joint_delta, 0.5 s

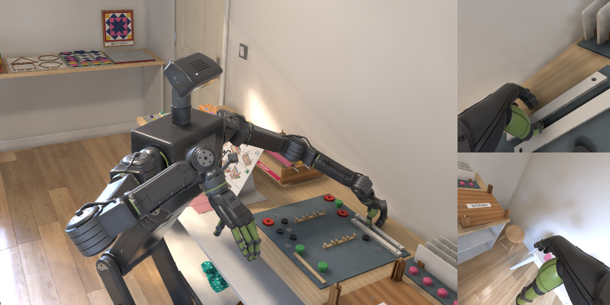R joints 96 69 -62 129 -101 98 -120, 402 -270 1171, 0 0 -100, 100 -8 0, 96, tips 15 -12 123, 21 106 124, 4 106 125, -13 107 122, -28 104 102. L joints 56 50 -66 50 39 -59 74, 569 563 821, 0 -1 -100, -48 -88 1, 33, tips 15 -23 124, 24 -71 125, 6 -71 126, -10 -40 66, -21 -39 59. Torso joints 461. Base. Camera 838 -1066 1857, -46 77 -44, 84 53 6

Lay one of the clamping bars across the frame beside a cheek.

R500500500501500500500500t500500500 L498504500510497496506490t500495500i500505500m500506500r500500500l500500500 B500500500
